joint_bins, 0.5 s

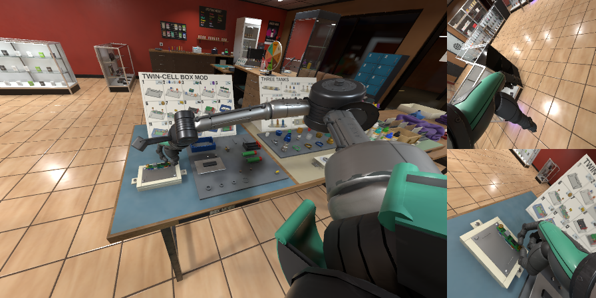R joints 121 58 -120 118 56 -59 75, 534 -194 38, 6 1 -100, 100 -4 6, 0, tips 11 38 106, 25 54 108, 6 44 73, -10 40 65, -22 40 59. L joints 109 68 -61 106 69 -112 58, 477 360 298, 0 0 -100, -85 -53 0, 96, tips 15 12 123, 21 -106 124, 4 -106 125, -13 -107 122, -28 -104 102. Torso joints 233. Base. Head -40 30. Camera 130 -58 400, 59 -56 -58, -64 -76 9

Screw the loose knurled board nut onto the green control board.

128 128 128 128 128 128 128 1 131 128 127 126 130 128 128 128 128 128 128 128 128 128 128 128 128 128 128 128 128 128 255 128 128 128 128 128 128 128 128 128 128 128 128 128 128 128 128 128 128 128 128 128
